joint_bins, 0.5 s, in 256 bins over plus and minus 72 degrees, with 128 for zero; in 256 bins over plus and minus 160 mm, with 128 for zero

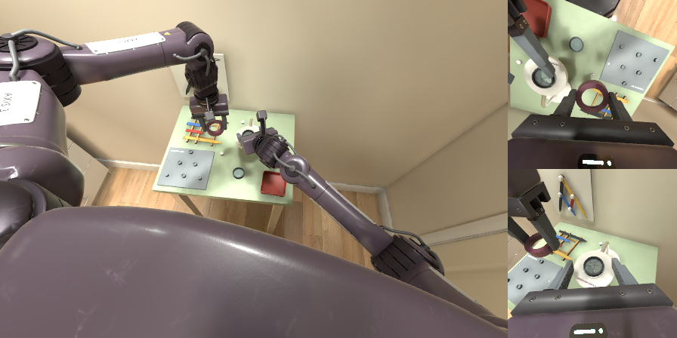R joints 30 8 -65 84 -3 -41 -142, 543 174 176, 62 53 -58, 64 -77 0, 72. L joints 83 49 -96 83 -78 -3 149, 521 296 190, 0 0 -100, -43 90 0, 59. Torso joints 867. Camera 118 22 759, 45 15 -88, 31 -95 0

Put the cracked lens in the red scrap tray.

131 122 126 114 129 135 128 144 128 128 128 128 128 128 128 115 128
